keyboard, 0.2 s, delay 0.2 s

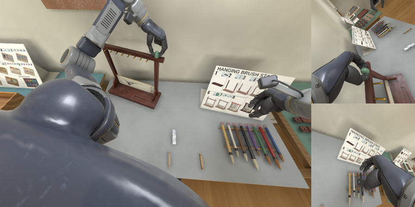R 359 334 183, -1 100 0, 55 1 83, 28, tips 15 25 125, 24 68 126, 6 68 126, -10 40 66, -22 39 60. L 5 305 494, 0 100 0, -100 0 9, 18, tips 15 -31 124, 24 -63 125, 6 -64 125, -10 -41 57, -22 -41 51. Base. Head 34 57. Camera 674, 0 84 54, 100 0 0

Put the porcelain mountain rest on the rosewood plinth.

L> z7 thumb 0 3 0 index 0 -2 0 middle 0 -2 0
